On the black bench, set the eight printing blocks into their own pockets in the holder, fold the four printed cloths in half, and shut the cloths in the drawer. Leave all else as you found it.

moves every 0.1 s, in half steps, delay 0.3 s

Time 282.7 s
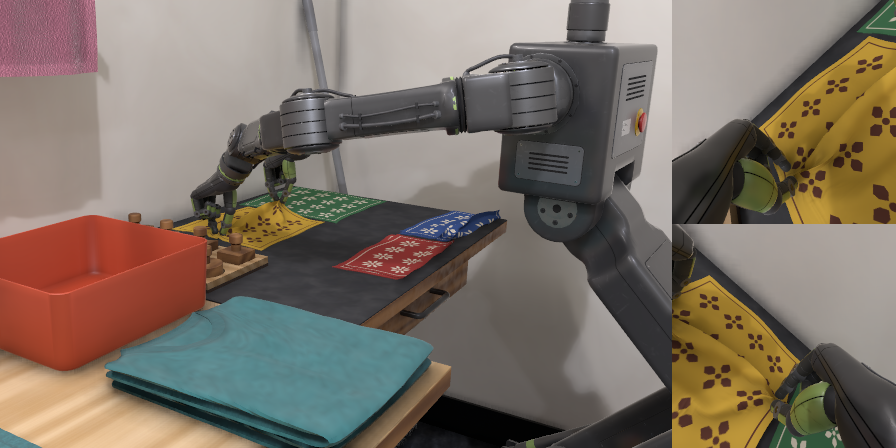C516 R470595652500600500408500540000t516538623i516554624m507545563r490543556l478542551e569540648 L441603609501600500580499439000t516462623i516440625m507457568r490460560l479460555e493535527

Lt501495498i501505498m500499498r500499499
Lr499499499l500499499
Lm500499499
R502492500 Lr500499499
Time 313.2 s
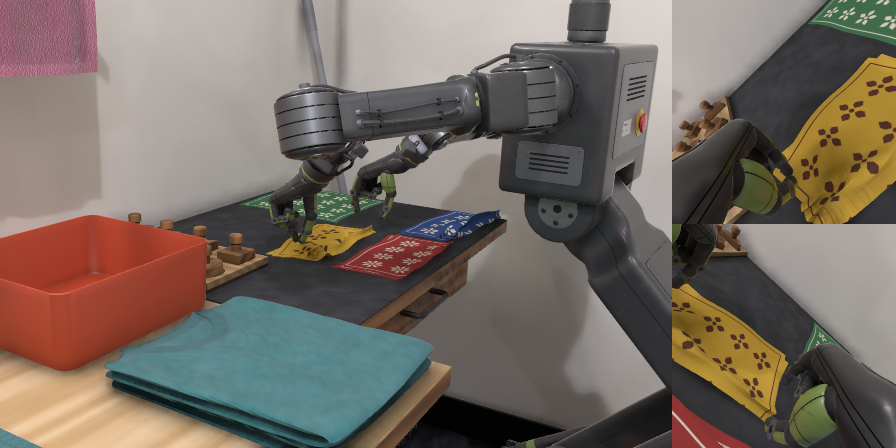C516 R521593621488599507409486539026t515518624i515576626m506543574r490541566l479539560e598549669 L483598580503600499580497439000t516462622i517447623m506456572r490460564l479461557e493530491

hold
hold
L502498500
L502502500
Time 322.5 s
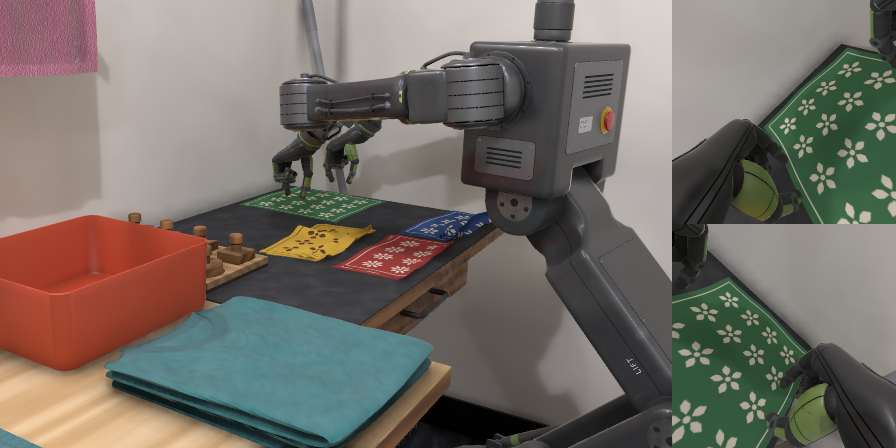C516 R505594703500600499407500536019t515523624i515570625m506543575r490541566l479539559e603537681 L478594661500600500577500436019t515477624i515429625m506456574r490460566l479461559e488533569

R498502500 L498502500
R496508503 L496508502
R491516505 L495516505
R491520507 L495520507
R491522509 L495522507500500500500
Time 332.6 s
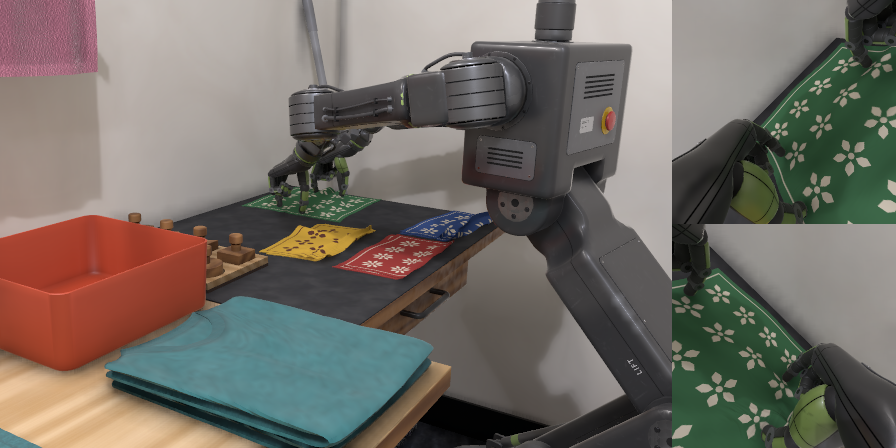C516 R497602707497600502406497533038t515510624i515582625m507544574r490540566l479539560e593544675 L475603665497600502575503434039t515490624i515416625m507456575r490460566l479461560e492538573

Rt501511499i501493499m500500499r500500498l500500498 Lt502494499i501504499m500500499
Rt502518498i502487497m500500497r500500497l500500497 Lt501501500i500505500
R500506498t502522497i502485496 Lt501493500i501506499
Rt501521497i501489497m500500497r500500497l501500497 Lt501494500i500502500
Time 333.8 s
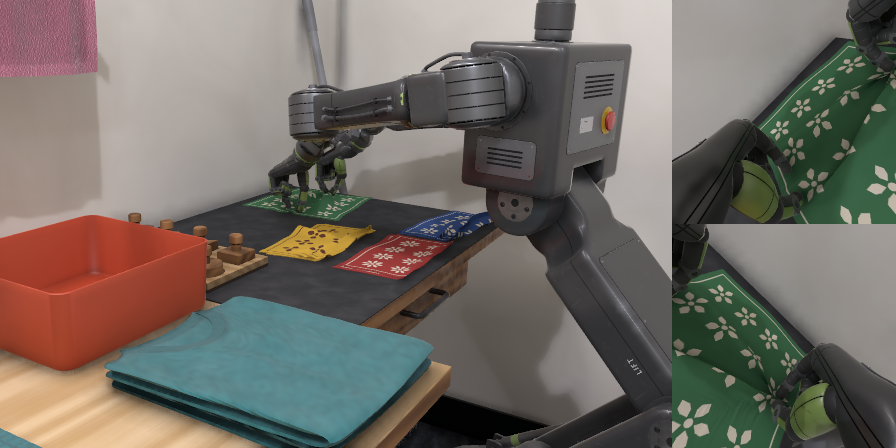C516 R497603707497600502406496533000t516537621i517553622m507544566r491540559l479539554e594544676 L475603665497600502575503434009t515476624i517447622m507456571r490460563l479461557e492538572

Rt500499501 Lt500496500i500501501m500500501r500500501l500500501
Ri500499500m500500502 Lt501488497i503516495m500500497r500500497l500500497
Lt501487496i502515495l501500497
Lm500500497r500500497l501499498
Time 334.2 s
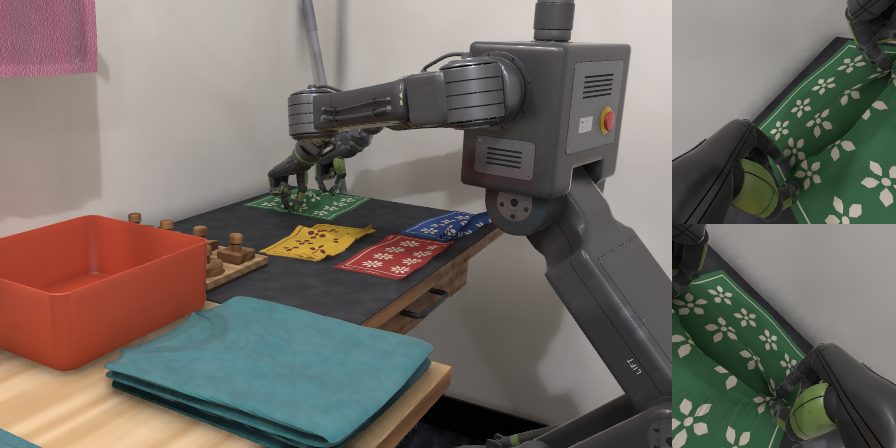C516 R497603707497600502406496533000t516536622i516555624m507545564r490541558l479541552e594544676 L475603665498600502575503434006t516469623i516441625m506456573r490460565l479461559e492538572

Ri500500501r500500501l500500501 Lt500495499i500505499m500500497r500500497l501499498
Rt499498501m499499502 Lt500497500i500503500m500500497l500500498
Rt500504499i501495498r500500502l500500502 L500494498t500498500i500501500m500500497r500500497l500500498
Rt500510497i502489495m500499500r499500500l501500500 L500490498t500499500i500500501m500500497r500499498l500500498
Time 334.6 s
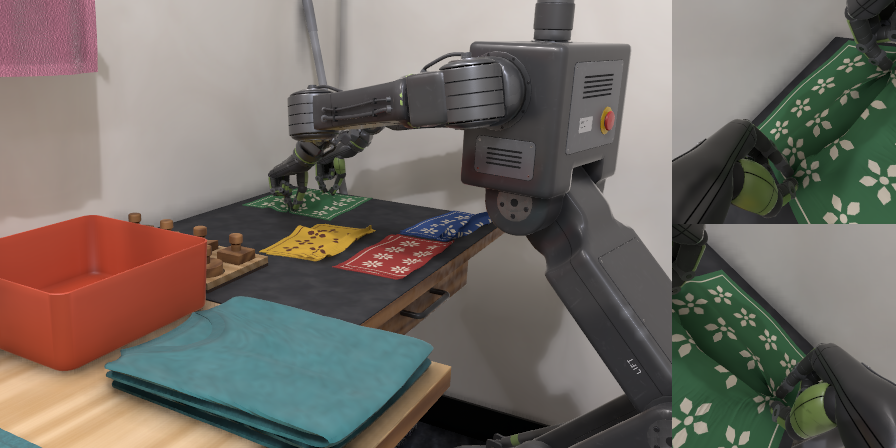C516 R497603707497600502406496533000t516536623i516555624m507545566r490542558l479541553e594544676 L475603665497600502575503434000t516464622i517450623m506456569r490460561l479460556e492538572

Rt500512496i502487495m500501498r500501498l500500499 L500488498t500499500i500499501l500499499
Rm500500497l500501498 L500486498t500500501i500499501m500500501r499499501l500500501
Rm500500497r500501497l500501498 L500488498m500500503r499499502l500500502
Rt501513496m500501498 L500490498m500500504r500500503l500501503
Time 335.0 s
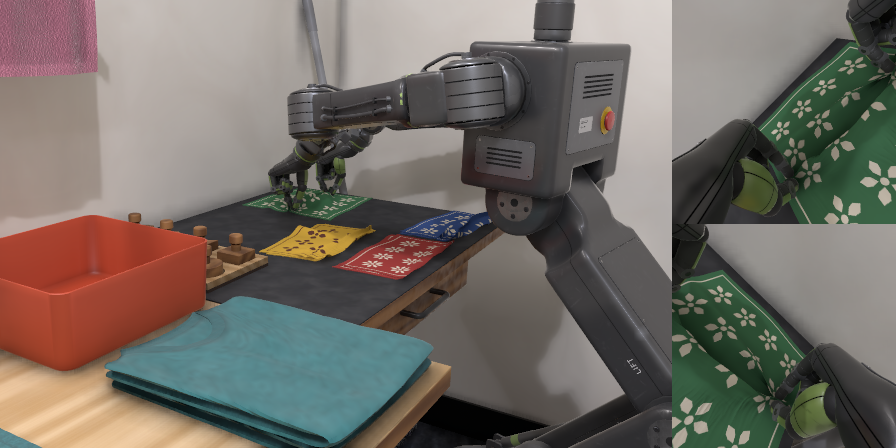C516 R497603707497600502406496533000t516537623i517552623m506544567r490542560l478541554e594544676 L475602665497600502575503434000t516465623i517450624m506456566r490460558l479460553e492537572

Ri502488495l500500499 Lm500500503r500500503
Rm500501499 Lm500500503l501500502
Lr500500502l501500502
Lm500500502
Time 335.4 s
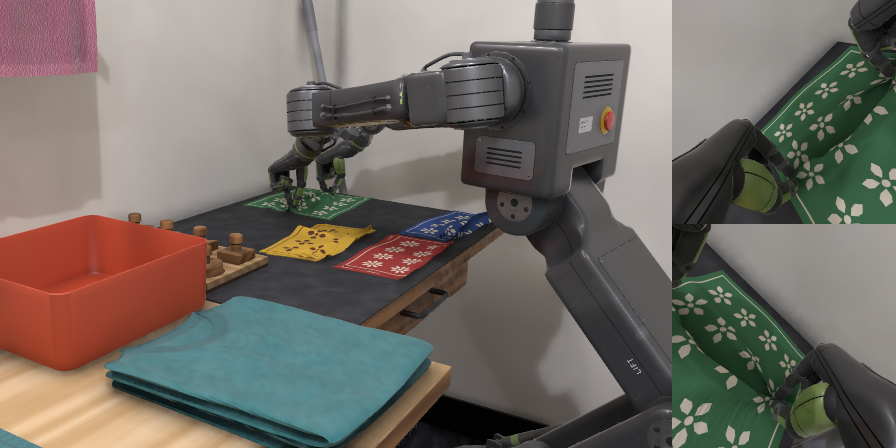C516 R497603707497600502406496533000t516537623i517552624m506545564r490543556l478542552e594544676 L475600665497600502575503434000t515465624i517448625m506456569r490459561l478460555e491536572

Rt501514496 Lr500501501
Lt500501500i500498501r500501501
Rt501514495 L498498500t500504500i499492501m500500502r500500502l500500501
Ri503486495 L496498502t499507500i498487500r500500502l500500502
Rt501514495 L496498502i498488500m500500502r500500502
Ri502486494 L496498502502500502500t500504500
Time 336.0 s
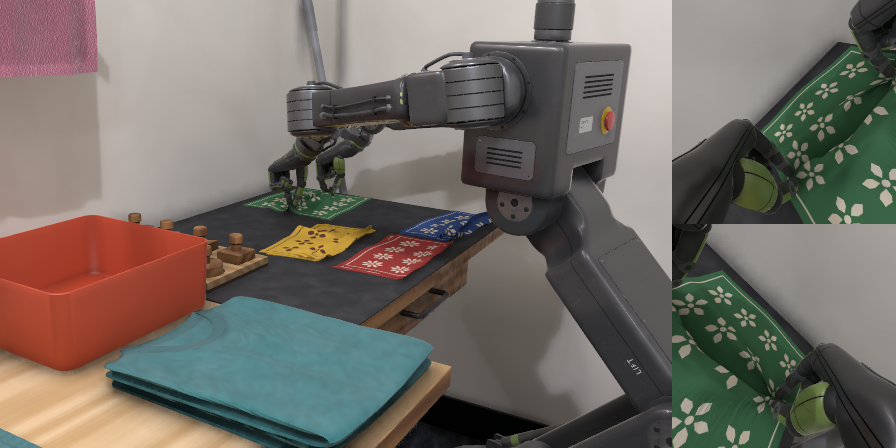C516 R497603707497600502406496533000t516538623i517552624m506545563r490543556l478542551e594544676 L475600665497600502575503434000t515466624i517447625m506456572r490460564l479460558e491536572

Rt500515495i500486494
L498500498
L500504498
Ri501485493 L500506498
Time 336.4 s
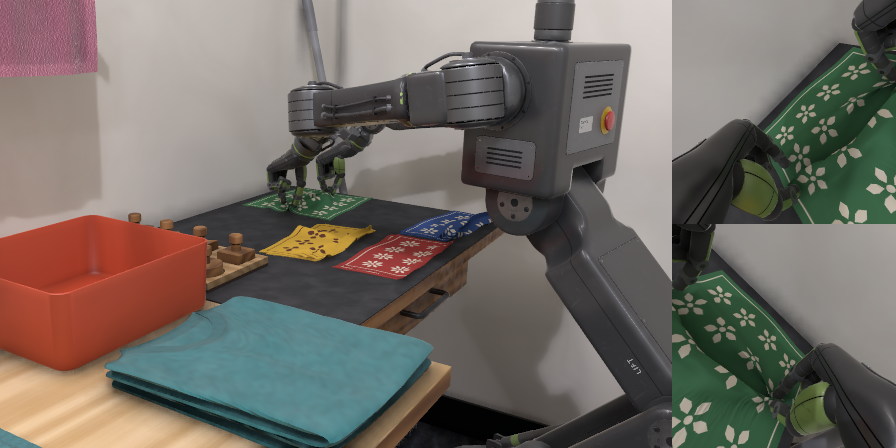C516 R497603707497600502406496533000t516538624i518552625m506545563r490543556l478542551e594544676 L473600666496600502575504434012t515472624i515434626m506456574r490460566l479460560e492536573

L500504498
hold
hold
hold
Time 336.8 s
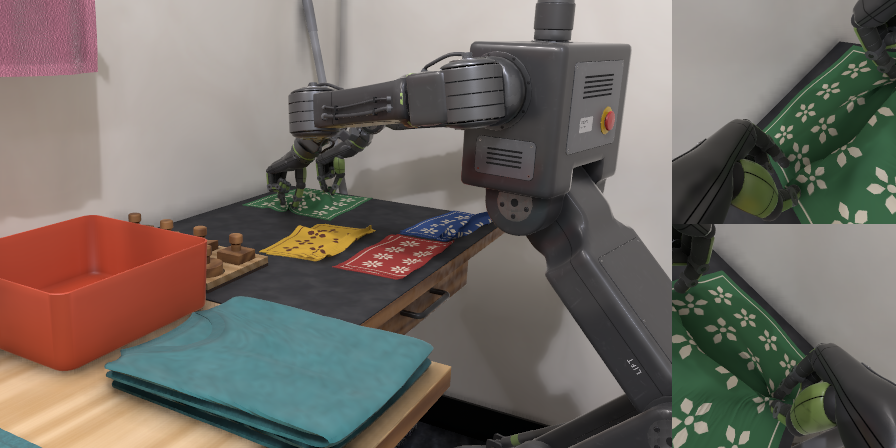C516 R497603707497600502406496533000t515538624i517552625m506545563r490543556l478542551e594544676 L473601666496600502575504434012t515473624i515434626m506456574r490460566l479460560e492537573

L500502498
L500508498
L500510498
L502508498
L500506498
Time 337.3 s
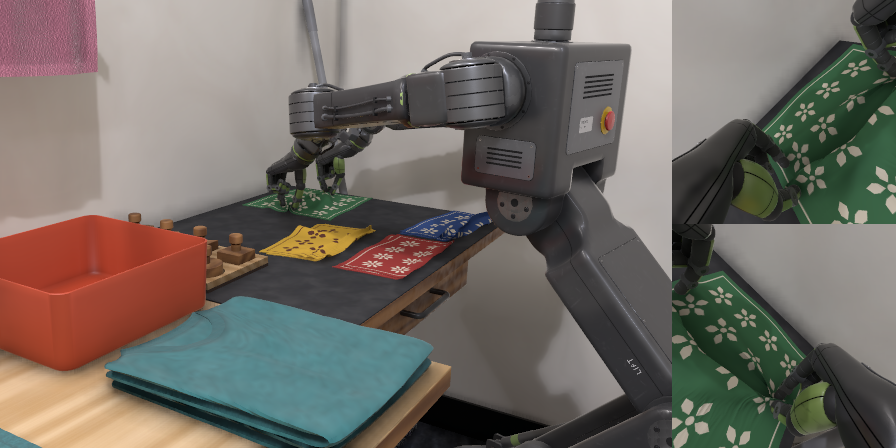C516 R497603707497600502406496533000t515538624i517552625m506545563r490543556l478542551e594544676 L473602666496600502575504434012t515473624i515434626m506456574r490460566l479460560e492537573

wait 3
L502504496
L504504497t501500501
L507502495
L509502493t502502501
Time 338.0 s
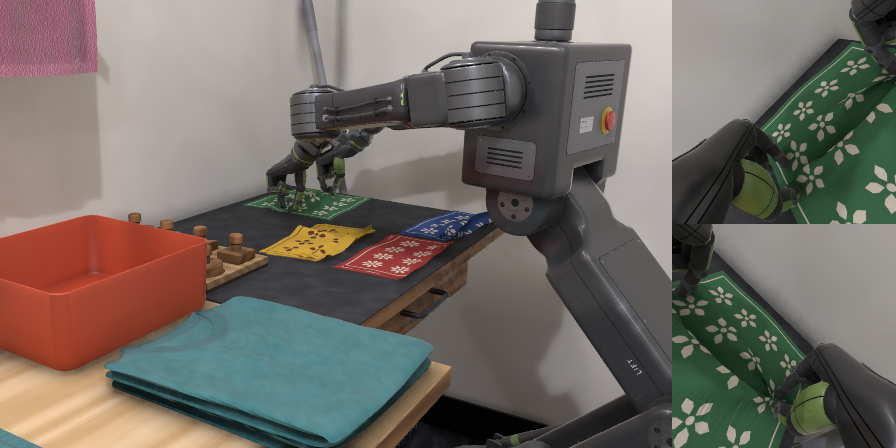C516 R497603707496600502406496533000t515538624i517552625m506545563r490543556l478542551e594544676 L473603666497600502575504434012t514473624i515434626m506456574r490460566l479460560e493538573

L511504493
L511502493t502505501
L509502493t502506501
L507502493t502507501
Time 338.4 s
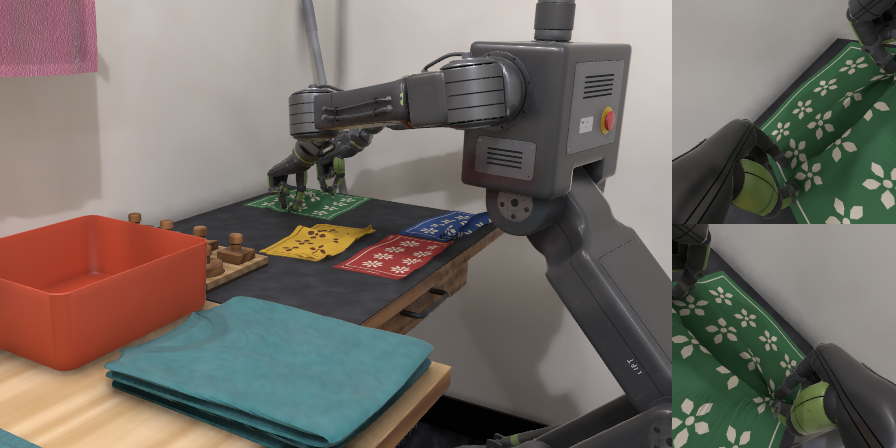C516 R497603707497600502406496533000t515538624i517552625m506545563r490543556l478542551e594544676 L474603665497600502575504434009t514469624i515434626m506456574r490460566l479460560e492538573

Lt502508501
hold
Lt501508502
Lt500508502
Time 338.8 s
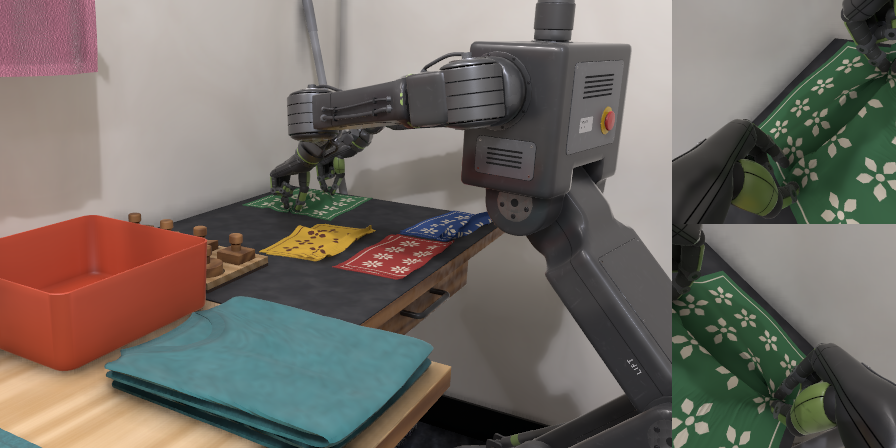C516 R497603707497600502406496533000t515538624i517552625m506545563r490543556l478542551e594544676 L476603665496600503575504434009t515469624i515434626m506456574r490460566l479460560e491538572

hold
L504504497498500498500t500508501
L504504497497500496500t500508501
L504504497497500496500t500509501
L502504496498500496500
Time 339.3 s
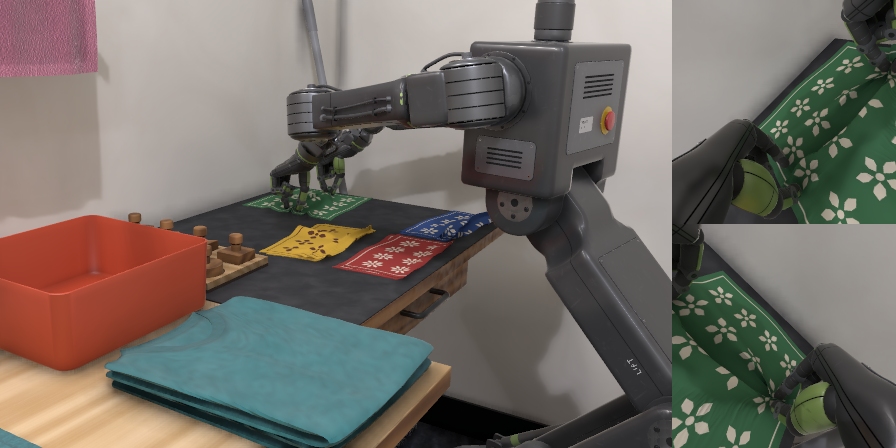C516 R497603707497600502406496533000t515538624i517552625m506545563r490543556l478542551e594544676 L476603665496600502575504434011t516471624i515434626m506456574r490460566l479460560e491538572

Lt500508501
hold
Lt499505501
hold
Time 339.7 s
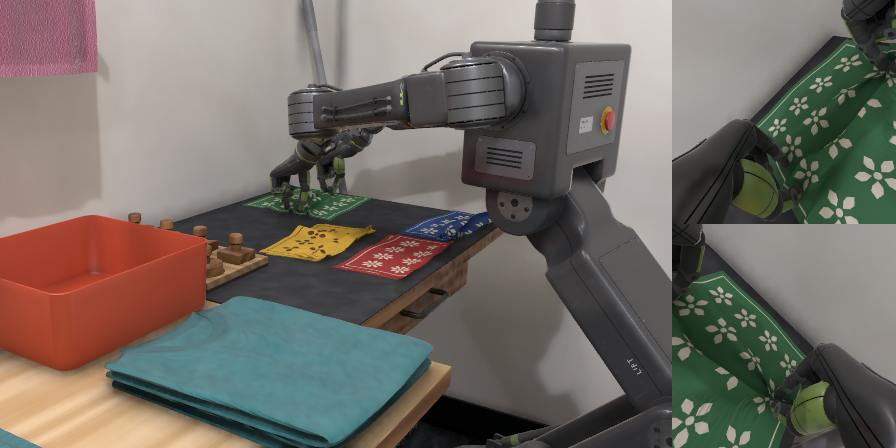C516 R497603707497600502406496533000t515538624i517552625m506545563r490543556l478542551e594544676 L476603664499600501575501434014t516474625i515434626m506456574r490460566l479460560e492537572

Lt499504501
hold
Lt499500500i500503499
L502506496498500500500t500494500i501506500
L500506496498500498500
Lt500494499i500504500
Lt500492499i500507499
L500506496498500498500
Lt500495500i500502500
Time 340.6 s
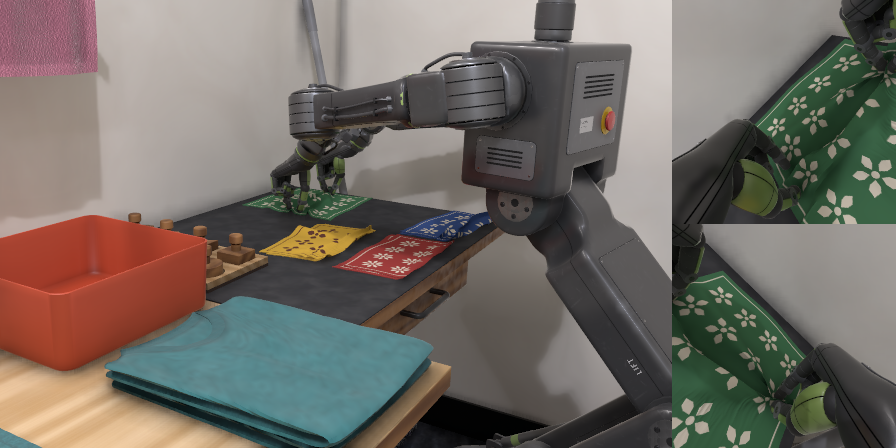C516 R497603707496600502406496533000t515538624i517552625m506545563r490543556l478542551e594544676 L476603664500600500575500434010t515472625i515437626m506456574r490460566l479460560e492537573

Lt500496500
Lt500496500
Lt500496500
Lt500496500
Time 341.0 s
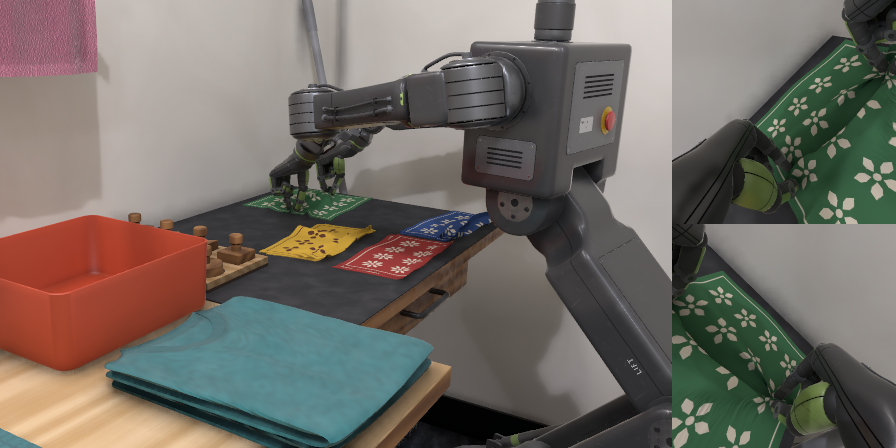C516 R497603707497600502406496533000t515538624i517552625m506545563r490543556l478542551e594544676 L476603665501600500575499434002t515464624i515439626m506456574r490460566l479460560e492537573

Lt500496500
Lt500495500
L501508494t500495500
Lt500496500
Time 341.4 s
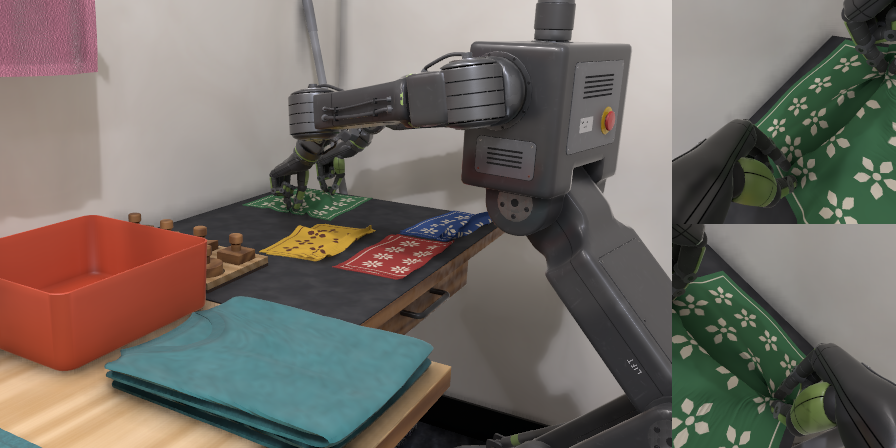C516 R497603707497600502406496533000t515538624i517552625m506545563r490543556l478542551e594544676 L476603665501600500575499434000t515460624i515439626m506456574r490460566l479460560e492537573

Lt500499499i501506499
Lt501497498i502509498m500500499r500500499l500500499
L501500494t501500499i501507498
L503490494t500507500i500502499l500501500
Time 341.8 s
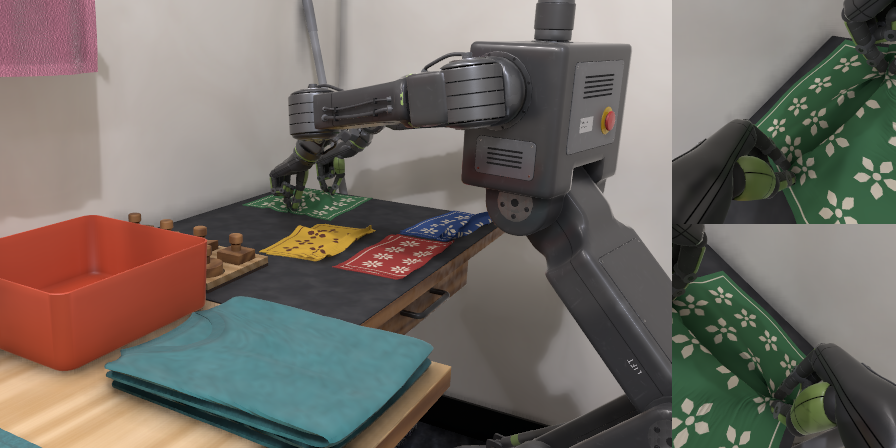C516 R497603707496600502406496533000t515538624i517552625m506545563r490543556l478542551e594544676 L476603665501600500575499434000t515455625i515438626m506456574r490460566l479460560e492537573

L500480496t500512500i500498499m500500501r500500501
L498470498t500512500
L498472500t500508500
L498476502i499498500
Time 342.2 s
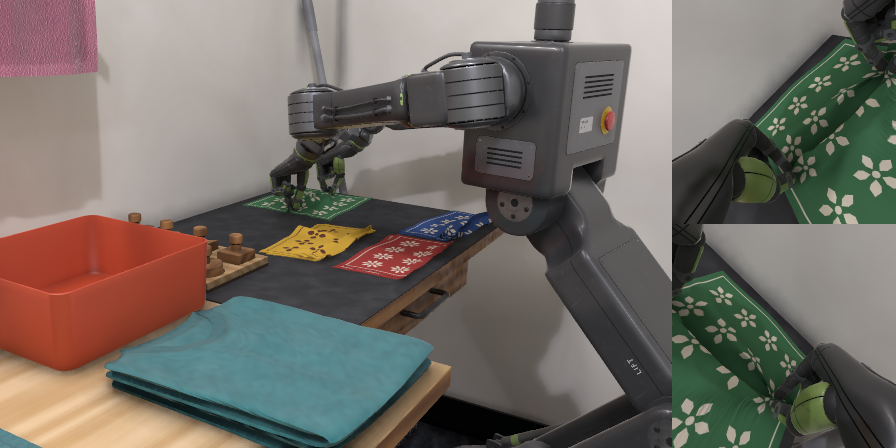C516 R497603707497600502406496533000t515538624i517552625m506545563r490543556l478542551e594544676 L476602664501600500575499434000t515457624i516442626m506456573r490460565l478461559e492537572

hold
L500494498
hold
hold
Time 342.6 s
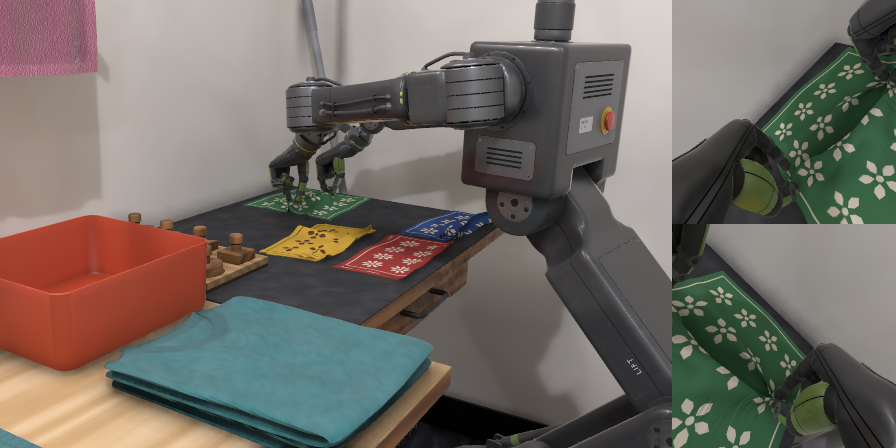C516 R497603707497600502406496533000t515538624i517552625m506545563r490543556l478542551e594544676 L476597664501600499575499434006t515469624i516438625m506456575r490460566l478461559e491534572

L494500501502500502500t500505500i500494500
L489500505t500517500i500482500
L489500505502500502500t500517500
L489500505502500504500
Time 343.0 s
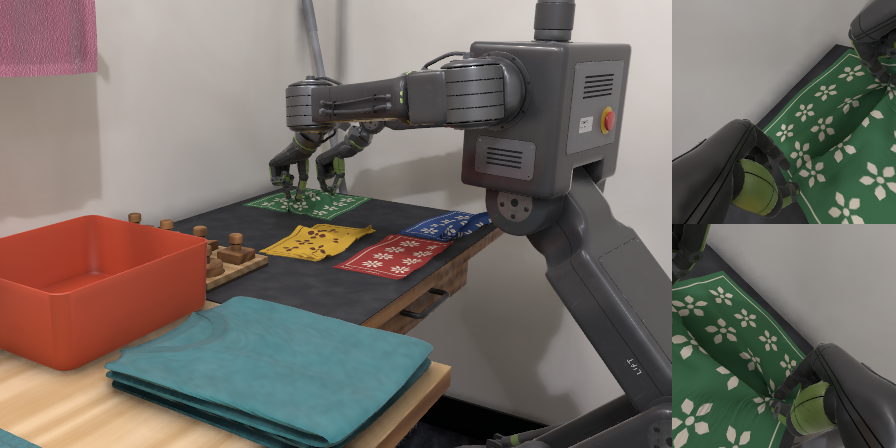C516 R497603707497600502406496533000t515538624i517552625m506545563r490543556l478542551e594544676 L476596665501600500575499434007t515469624i515438625m506456575r490460566l478461559e491534572

L490500503
L494500503
hold
hold
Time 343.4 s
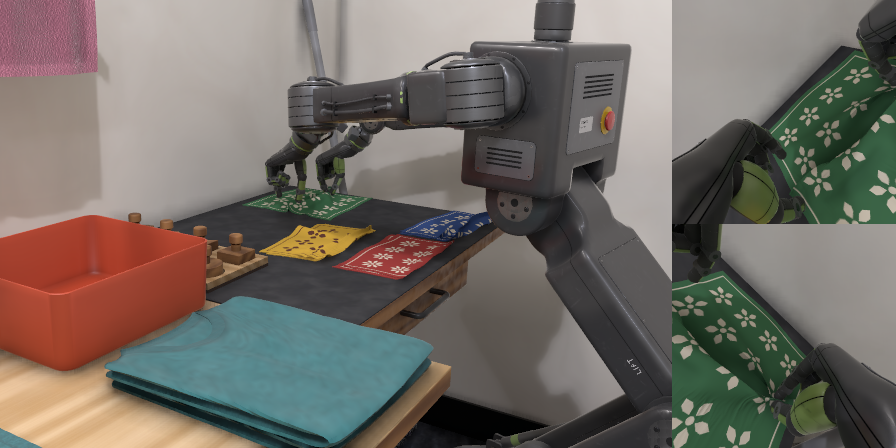C516 R497603707497600502406496533000t515538624i517552625m506545563r490543556l478542551e594544676 L473597666499600501575501434033t515486624i515420625m506456575r490460566l478461559e492534573

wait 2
L500502498
L500508498
L500512498
L500512498
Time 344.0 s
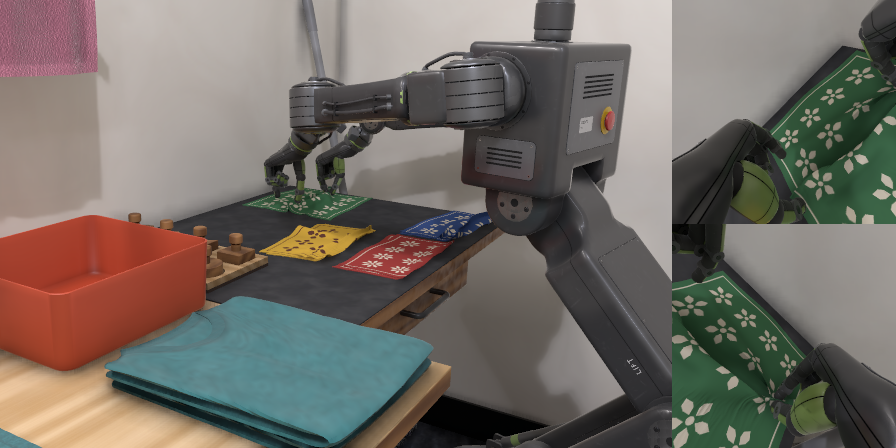C516 R497603707497600502406496533000t515538624i517552625m506545563r490543556l478542551e594544676 L472597667499600501575501434034t515487624i515420625m506456575r490460566l478461559e492534574

L500510498
L500508498
hold
hold
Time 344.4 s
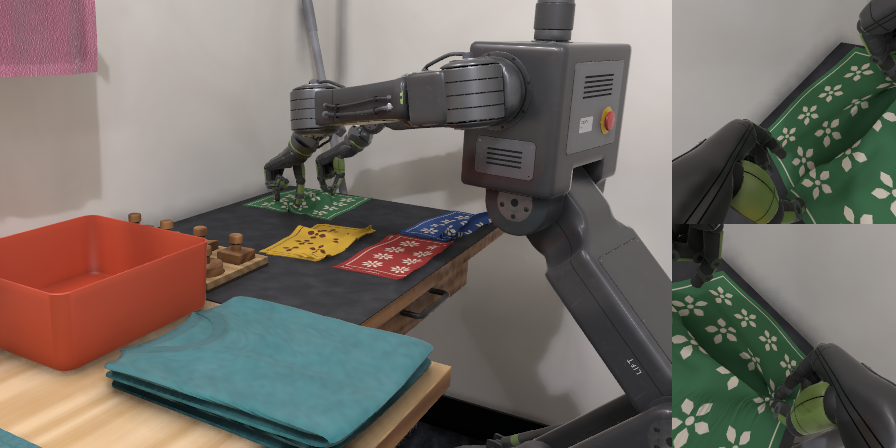C516 R497603707497600502406496533000t515538624i517552625m506545563r490543556l478542551e594544676 L472599667499600501575501434034t515487624i515420625m506456575r490460566l478461559e493536574

hold
L503498492t500494500i500510500
L505500489
L508500487502498500500t500494500i500504500
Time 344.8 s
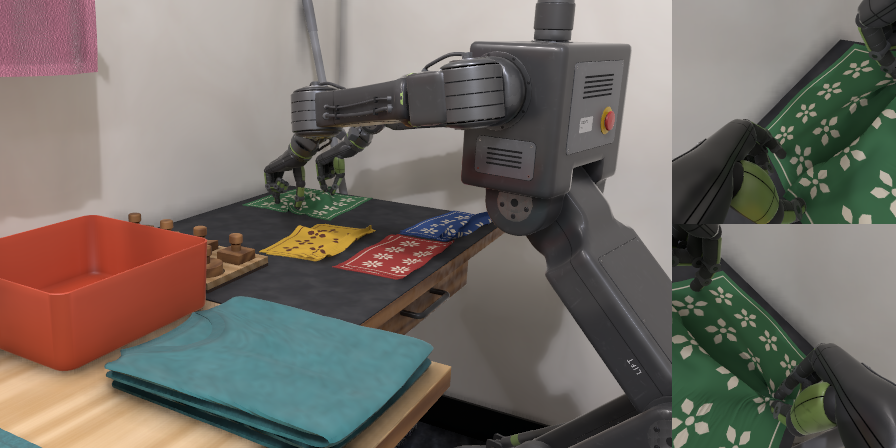C516 R497603707497600502406496533000t515538624i517552625m506545563r490543556l478542551e594544676 L472601667499600501575501434034t515487624i515420625m506456575r490460566l478461559e493536574

L510502487t500496500i500503500
L507504489500498500500t500496500
L505504491500496500500
L505502493i500502500m500500499
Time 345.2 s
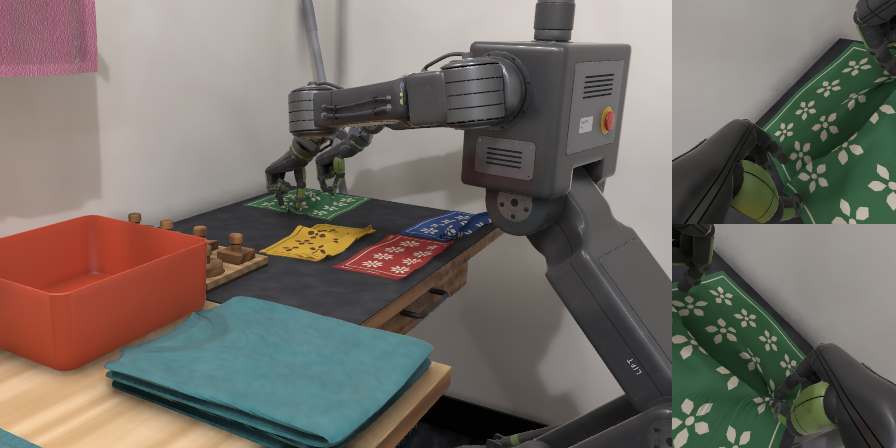C516 R497603707497600502406496533000t515538624i517552625m506545563r490543556l478542551e594544676 L473601665499600501575502434024t515481624i515428625m506456575r490460566l478461559e492536573

L502502496500498502500t500494499i500507499m500500497r500500498l501499498
L502502498t500499500i500501500m500501500r500500499l501500500
Lt500495499i500504499m500500499r500500499l500500499
Lt500501501i500496501m500500502r500500501l500500501
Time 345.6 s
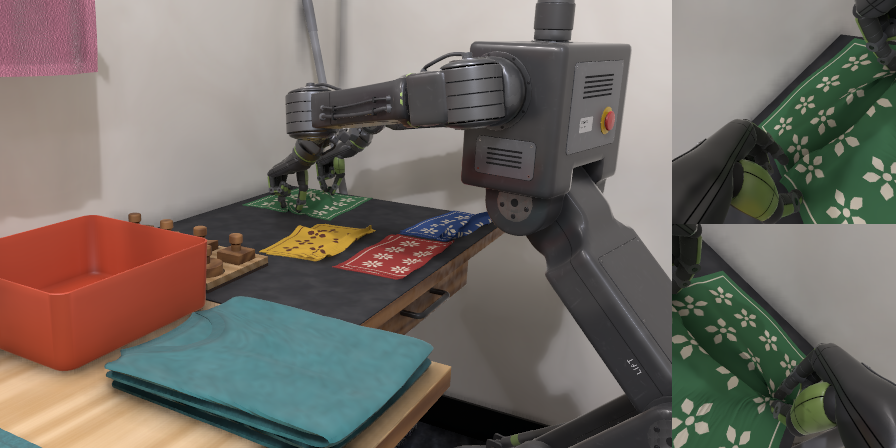C516 R497603707497600502406496533000t515538624i517552625m506545563r490543556l478542551e594544676 L475602663498600502577502436019t515478624i515430625m506456574r490460566l478461559e491537571

hold
L500498498
Lt499502500
Lt499495500i499506500
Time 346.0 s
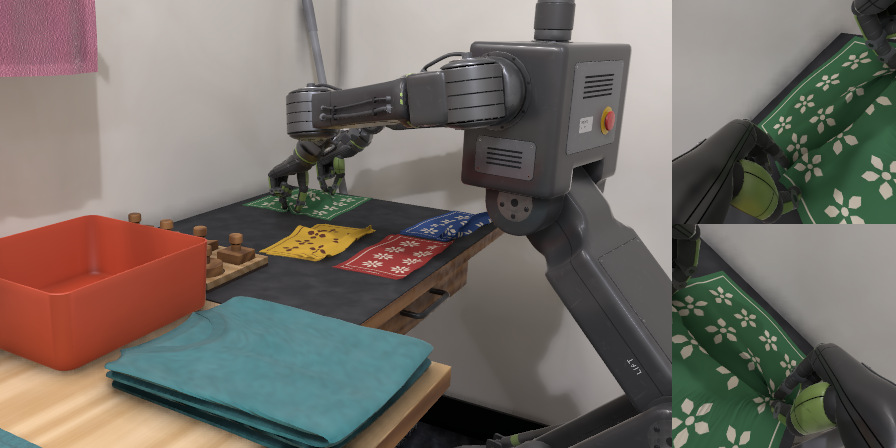C516 R497603707497600502406496533000t515538624i517552625m506545563r490543556l478542551e594544676 L475603663498600501577503436014t515474624i516434625m506457573r490460565l479461559e491537572

hold
Lt500495500i500507500
Lt500494500i501507500
Lt500495500i501507500
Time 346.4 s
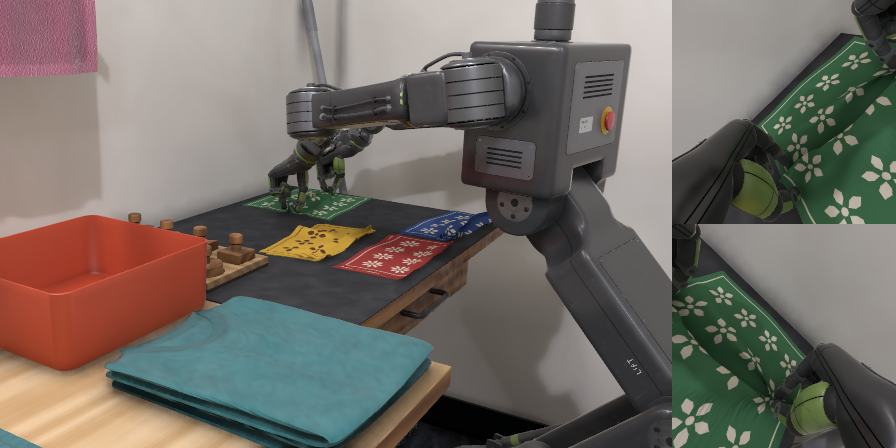C516 R497603707497600502406496533000t515538624i517552625m506545563r490543556l478542551e594544676 L475603663498600501577503436013t515473625i515433626m506457574r490460566l479461559e491537572

Lt500494500i501507500
Lt500493499i501507499
Lt500493499i501507499
Lt500494499i501506499
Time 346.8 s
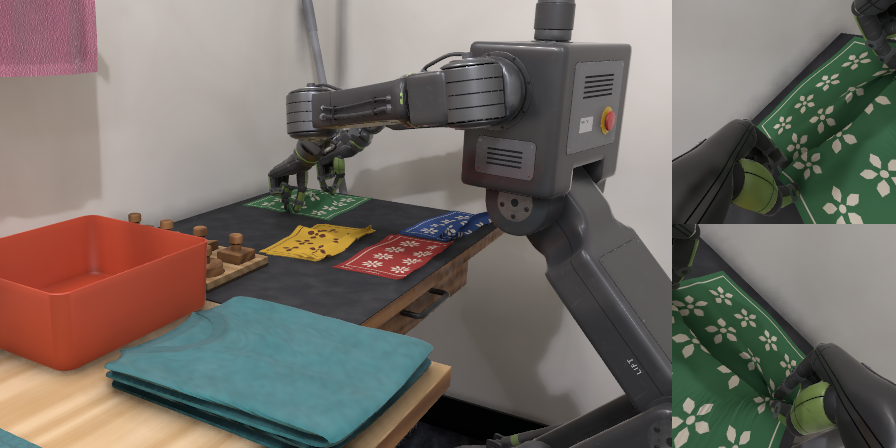C516 R497603707497600502406496533000t515538624i517552625m506545563r490543556l478542551e594544676 L475602663498600501577503436005t515469625i516441626m506457575r490460566l479461559e491537572

Lt500495500
Lt500494500i500505499
Lt500493499i500505498
Lt500495499i500504499
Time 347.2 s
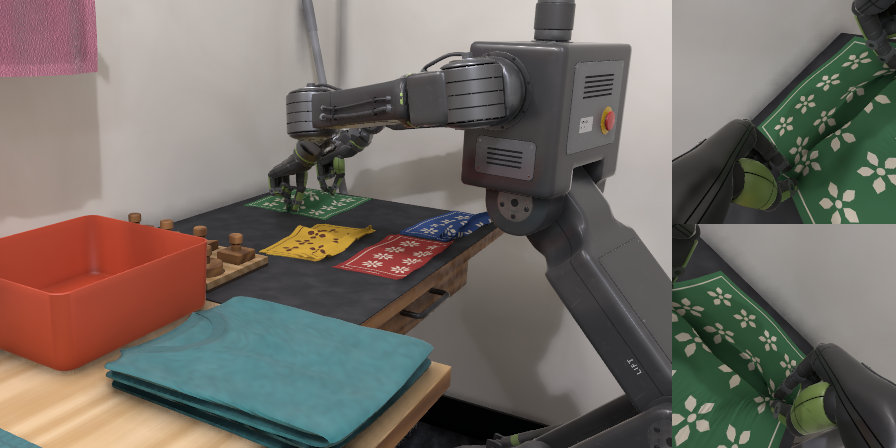C516 R497603707497600502406496533000t515538624i517552625m506545563r490543556l478542551e594544676 L475603663498600501577503436000t515464625i517447626m506457575r490460566l479461559e491537572

Lt501489497i501508498m500500499r500500499
Lt502483494i503514495m500500497r500500497l500500498
Lt502479492i503518492l501500497
Lm500500497r500500497
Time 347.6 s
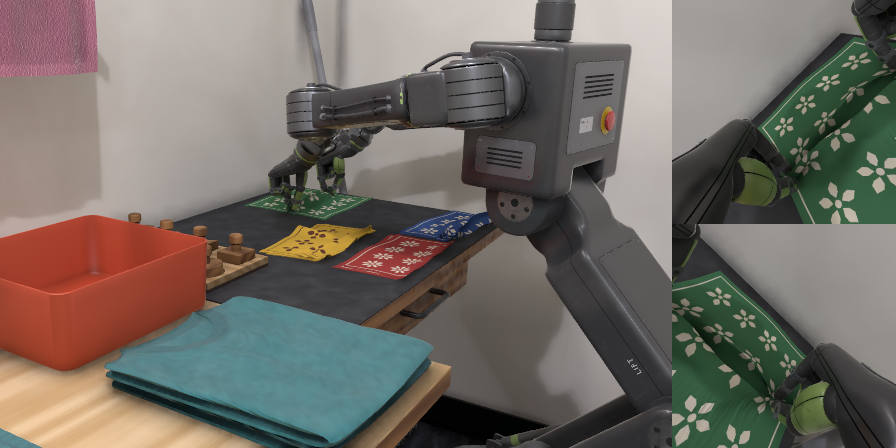C516 R497603707497600502406496533000t515538624i517552625m506545563r490543556l478542551e594544676 L475602663498600501577503436000t515463626i516447626m506457575r490460566l479461559e491537572

Lm500500497r500500497l501499497
Lm500500497r500500497
Li498518493m500500497r500500497l500500498
Lm500500497r500500497l500500498
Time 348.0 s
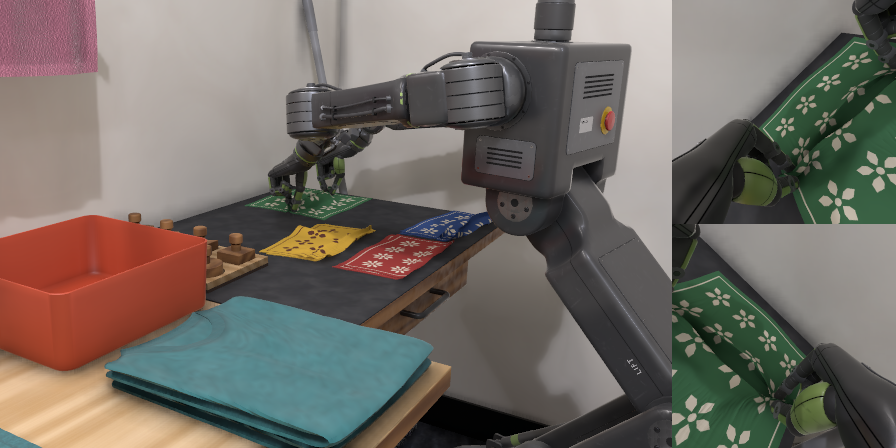C516 R497603707497600502406496533000t515538624i517552625m506545563r490543556l478542551e594544676 L475602663498600501577503436000t517462625i521447626m506456571r490460562l479461556e491537571

Lm500500497l500500498
Lm500500497r500499498l500499498
Li502518493m500500497
Lm500499498r499499499l500499499
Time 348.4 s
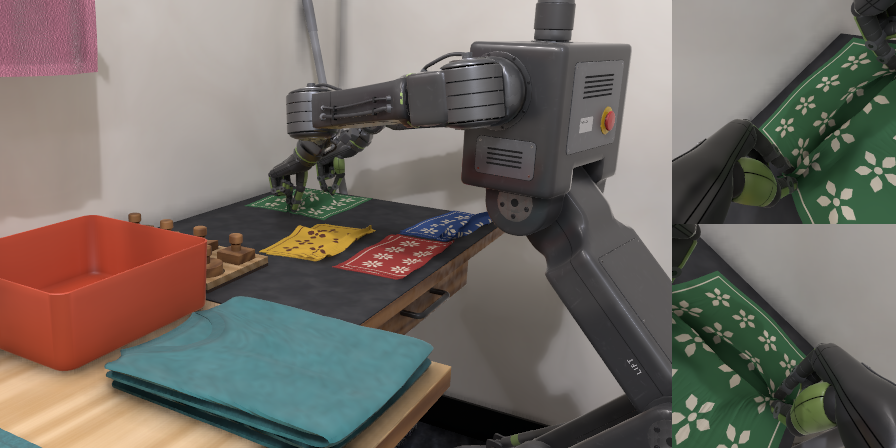C516 R497603707497600502406496533000t515538624i517552625m506545563r490543556l478542551e594544676 L475602663498600501577503436000t514463625i518448626m507456567r490460559l479460553e491537572

Lm500499498r499499499l500499499
Lm500499499
Lt504478492r500499499
R502500498 Li504519492r500498499
R502498498 L498496498
R502496500 L500494498
R502494498 L500492496
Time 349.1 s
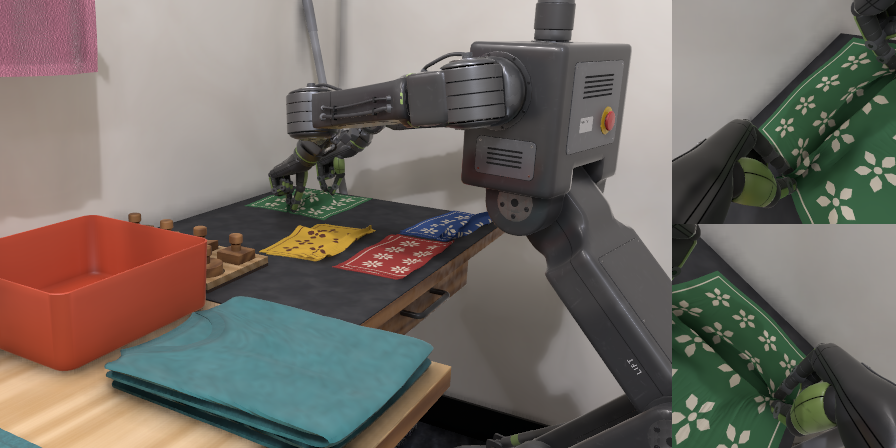C516 R497603707497600502406496533000t515538624i517552625m506545563r490543556l478542551e594544676 L475602663498600501577503436000t513463625i516448626m507455563r490458556l478458551e491537572

R502490498 L502490496
R502486496 L502488498
R502484496 L502486498
R502484496 L502482496
